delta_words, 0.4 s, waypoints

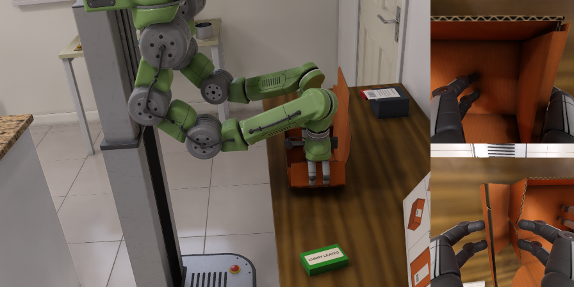R 210 780 1163, 2 98 20, 9 -20 98, 50, tips 18 -33 132, 18 33 132, -18 32 131, -18 -33 131. L 232 833 1403, 0 100 -3, 10 3 99, 80, tips 19 48 147, 18 -47 146, -18 -49 146, -18 48 147. Base. Camera 849, -5 49 87, 99 11 0

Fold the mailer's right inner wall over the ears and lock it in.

R right 6 up 25 away 47 tipaway 2 close 2t500502500i500500500m500500500r500502500 L left 2 down 19 away 1 tipaway 3 ccw 1 open 15t500500500i500486501m500504501r500495500 B500500500
